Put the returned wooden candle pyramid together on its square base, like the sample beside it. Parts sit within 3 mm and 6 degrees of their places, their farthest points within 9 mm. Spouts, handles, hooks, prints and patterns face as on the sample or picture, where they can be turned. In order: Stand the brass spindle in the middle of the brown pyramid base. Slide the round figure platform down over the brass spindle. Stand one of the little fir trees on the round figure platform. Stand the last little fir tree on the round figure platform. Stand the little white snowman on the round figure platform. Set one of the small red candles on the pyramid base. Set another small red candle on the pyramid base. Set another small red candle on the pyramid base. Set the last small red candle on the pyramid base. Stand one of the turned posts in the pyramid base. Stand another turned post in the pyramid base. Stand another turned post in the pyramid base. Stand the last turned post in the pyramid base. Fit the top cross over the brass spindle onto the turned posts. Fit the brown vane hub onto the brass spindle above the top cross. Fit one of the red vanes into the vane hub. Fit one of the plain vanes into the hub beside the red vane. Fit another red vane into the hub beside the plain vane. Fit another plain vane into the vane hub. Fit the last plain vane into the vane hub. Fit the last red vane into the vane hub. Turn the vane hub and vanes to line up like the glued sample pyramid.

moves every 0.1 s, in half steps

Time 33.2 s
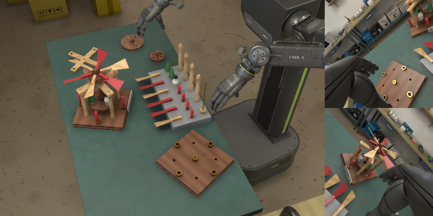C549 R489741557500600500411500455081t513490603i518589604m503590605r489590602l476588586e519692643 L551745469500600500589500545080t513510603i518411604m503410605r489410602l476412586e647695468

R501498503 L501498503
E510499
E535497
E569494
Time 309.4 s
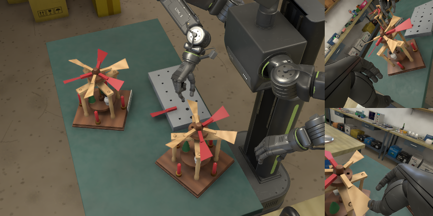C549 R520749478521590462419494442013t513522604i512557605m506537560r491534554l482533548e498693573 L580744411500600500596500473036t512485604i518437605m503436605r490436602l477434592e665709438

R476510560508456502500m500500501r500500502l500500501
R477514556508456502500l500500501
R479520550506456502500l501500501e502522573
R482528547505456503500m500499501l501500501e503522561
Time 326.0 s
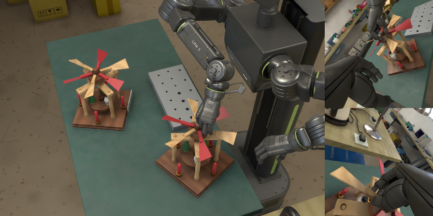C549 R538754444500600500460500408006t512529604i520547606m505548605r492534550l482534545e511696531 L580744411500600500596500473036t512485604i518437605m503436605r490436602l477434592e665709438

hold
R501498502500506500500r500501499l500501498e502506494
R499498502500510500500e500510492
R499498502500514500500e499516489
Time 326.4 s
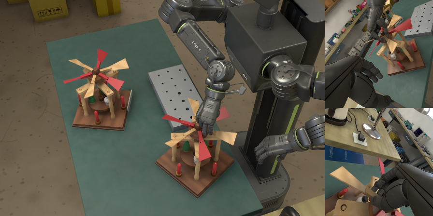C549 R538754444500600500457500409006t512529604i520547606m505548605r492534548l482535543e511697531 L580744411500600500596500473036t512485604i518437605m503436605r490436602l477434592e665709438

R499498502499512502500r499501499
hold
R501500502500504500500
hold
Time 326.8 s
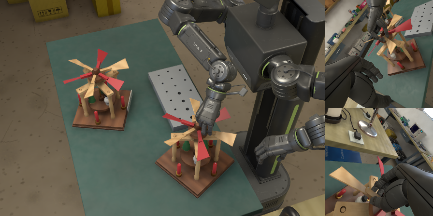C549 R538754444500600500453500412006t512529604i520547606m505548605r491535547l482535543e511698530 L580744411500600500596500473036t512485604i518437605m503436605r490436602l477434592e665709438

hold
R501498502
hold
R501498502500504500500
R499498502500510500500
R499498502500512500500
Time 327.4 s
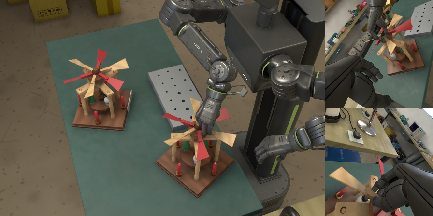C549 R538754444500600500451500413006t512529604i520547606m505548605r491535547l482535543e511698530 L580744411500600500596500473036t512485604i518437605m503436605r490436602l477434592e665709438

R500498500500512500500
hold
R501498502
hold
